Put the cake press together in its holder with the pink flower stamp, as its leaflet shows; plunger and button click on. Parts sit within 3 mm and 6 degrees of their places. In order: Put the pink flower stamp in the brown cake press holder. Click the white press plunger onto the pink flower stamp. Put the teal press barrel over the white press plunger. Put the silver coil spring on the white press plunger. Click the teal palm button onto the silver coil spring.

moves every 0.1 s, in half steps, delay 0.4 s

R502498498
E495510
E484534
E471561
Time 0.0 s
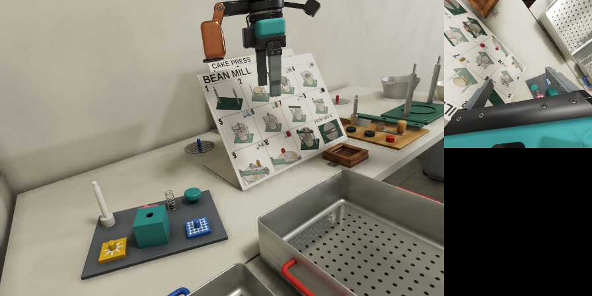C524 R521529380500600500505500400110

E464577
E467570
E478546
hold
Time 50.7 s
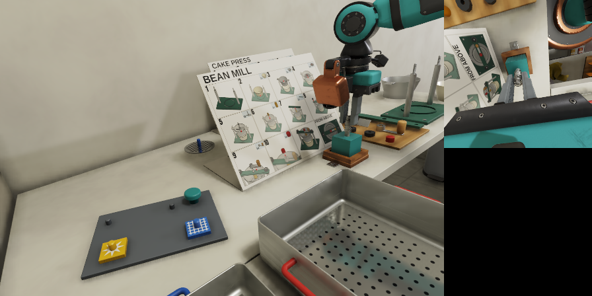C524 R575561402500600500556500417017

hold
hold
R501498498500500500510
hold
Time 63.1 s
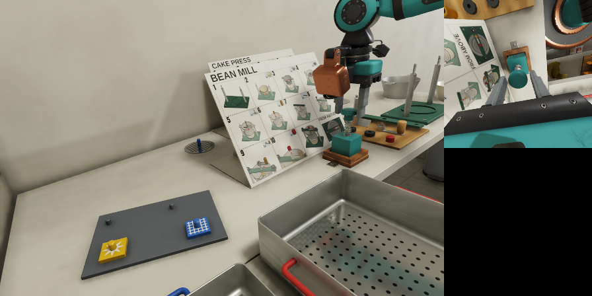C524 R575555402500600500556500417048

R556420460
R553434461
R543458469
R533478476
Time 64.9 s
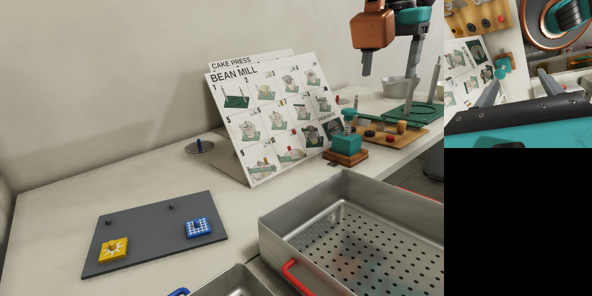C524 R589531392500600500556500417080

done
